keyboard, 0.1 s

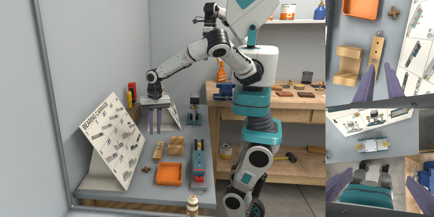R 261 236 1510, 0 100 0, 37 0 93, 128. L -44 509 1083, -2 100 -2, -98 -2 -21, 23. Base. Camera 623, -1 34 94, 100 2 0

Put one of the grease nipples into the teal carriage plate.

L> d4 f12 w2 q3
